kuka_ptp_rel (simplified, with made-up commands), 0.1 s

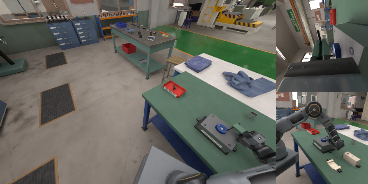R joints 49 51 97 83 95 -58, 493 -217 125, 65 76 0, 0 0 -100, 4. Torso joints 507. Base. Camera 10 204 684, 60 32 -73, 47 -88 0

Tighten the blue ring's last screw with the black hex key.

PTP_REL {A1 0.49, A2 -1.28, A3 3.09, A4 2.99, A5 -1.59, A6 -1.83}
GRIP(0.0)
